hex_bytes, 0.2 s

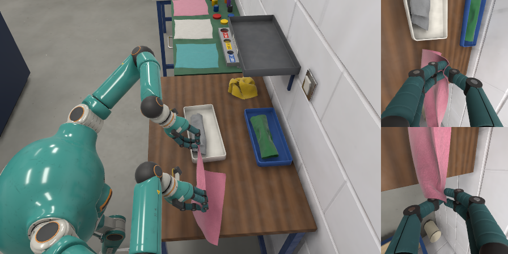R 24 853 448, 60 80 3, 80 -60 6, 0, tips 0 -6 143, 12 7 145, -12 6 145. L 11 850 703, 60 80 3, 80 -60 4, 0, tips 0 6 146, 12 -3 147, -12 -5 147. Base. Camera 1045, -1 74 68, 100 1 0

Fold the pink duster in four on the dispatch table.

80671881B88A80F806FFF80080080080080080080080080080070F8138897FD80DFFF800800800800800800800800800800800800
